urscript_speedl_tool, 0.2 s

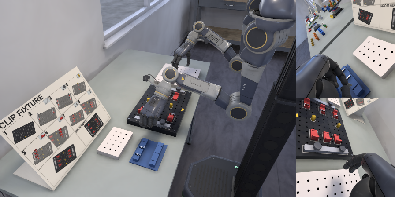R 208 611 1166, 0 100 0, -85 0 -52, 80, tips 15 -1 124, 24 94 125, 6 94 125, -10 40 66, -21 39 59. L 2 643 678, -8 99 -11, 59 13 80, 0, tips 18 -38 105, 19 -53 108, 6 -44 68, -10 -41 61, -22 -40 55. Base. Camera 709, 1 59 81, 100 -1 0

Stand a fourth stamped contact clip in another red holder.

speedl(in_tool([0.002, -0.001, -0.001, 0.00, 0.00, 0.00]), a=5) # right
rq_move(44) # right
set_thumb([0.000, 0.000, 0.000]) # right
set_index([0.000, 0.000, 0.000]) # right
set_middle([0.000, 0.000, 0.000]) # right
set_ring([0.000, 0.000, 0.000]) # right
set_little([0.000, 0.000, 0.000]) # right
speedl(in_tool([0.118, 0.151, -0.026, 0.06, 0.19, 1.44]), a=5) # left
rq_move(255) # left
set_thumb([0.000, 0.000, 0.000]) # left
set_index([0.000, 0.000, 0.000]) # left
set_middle([0.000, 0.000, 0.000]) # left
set_ring([0.000, 0.000, 0.000]) # left
set_little([0.000, 0.000, 0.000]) # left
set_base([0.000, 0.000, 0.00])
